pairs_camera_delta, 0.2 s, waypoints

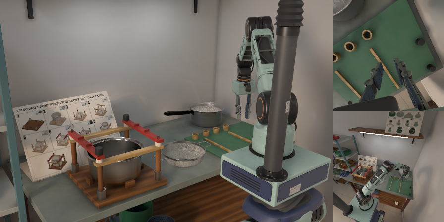R 384 22 1787, 5 94 35, 95 -16 27, 33. Base. Camera 1551, 1 -95 -32

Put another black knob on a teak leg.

position x=+49 y=+4 z=+27 rotation rx=+0.3 ry=-3.2 rz=-1.5 grip=+5 | base forward=+0 left=+0 turn_left=+0.0
